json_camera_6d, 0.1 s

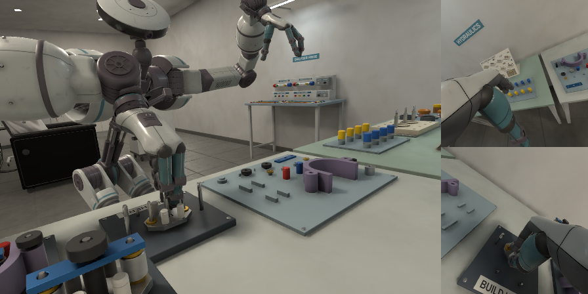R -97 91 493, 8 97 22, 60 13 -79, 2, tips 21 42 153, 24 73 154, 9 56 79. L 239 -371 1046, 8 97 23, -83 -6 55, 119, tips 22 14 152, 30 -130 154, 6 -130 154. Camera 241, -7 -97 -23
{"right": {"position": [-0.097, 0.091, 0.493], "rotation": [0.799, -0.197, 0.568, 0.596, 0.134, -0.792], "gripper": 0.002, "thumb": [0.021, 0.042, 0.153], "index": [0.024, 0.073, 0.154], "middle": [0.009, 0.056, 0.079]}, "left": {"position": [0.239, -0.371, 1.046], "rotation": [-0.549, 0.230, -0.803, -0.832, -0.063, 0.551], "gripper": 0.119, "thumb": [0.022, 0.014, 0.152], "index": [0.030, -0.130, 0.154], "middle": [0.006, -0.130, 0.154]}}

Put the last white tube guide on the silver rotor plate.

{"right": {"position": [-0.097, 0.092, 0.493], "rotation": [0.799, -0.198, 0.568, 0.596, 0.135, -0.791], "gripper": 0.003, "thumb": [0.021, 0.041, 0.153], "index": [0.024, 0.074, 0.154], "middle": [0.009, 0.056, 0.079]}, "left": {"position": [0.239, -0.371, 1.046], "rotation": [-0.549, 0.231, -0.803, -0.832, -0.063, 0.551], "gripper": 0.119, "thumb": [0.022, 0.014, 0.152], "index": [0.030, -0.130, 0.154], "middle": [0.006, -0.130, 0.154]}}
